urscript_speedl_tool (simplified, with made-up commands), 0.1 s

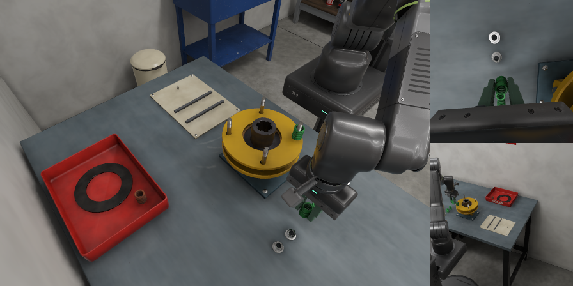R 189 522 254, 0 100 0, -64 0 76, 23. Base. Camera 581, -1 77 64, 100 1 0

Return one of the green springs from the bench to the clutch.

speedl(in_tool([0.016, 0.132, -0.239, 0.00, 0.00, 0.00]), a=5)
rq_move(217)
set_base([0.000, 0.000, 0.00])
